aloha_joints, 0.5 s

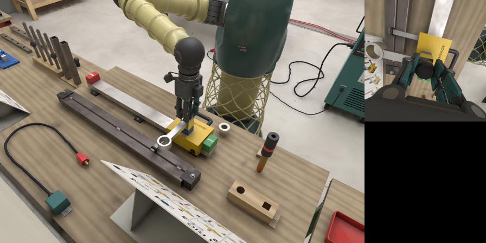R joints 115 33 72 92 111 86 165, 793 -98 1029, 0 0 -100, -94 34 0, 38. Torso joints 555. Base. Camera 1385 93 1611, -66 -24 -71, -35 94 1
[2.003, 0.567, 1.258, 1.599, 1.932, 1.496, 2.878, 0.34, 0.555, 0.000, 0.000, 0.000]

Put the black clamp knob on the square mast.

[2.003, 0.568, 1.258, 1.599, 1.932, 1.496, 2.877, 0.49, 0.555, 0.000, 0.000, 0.000]
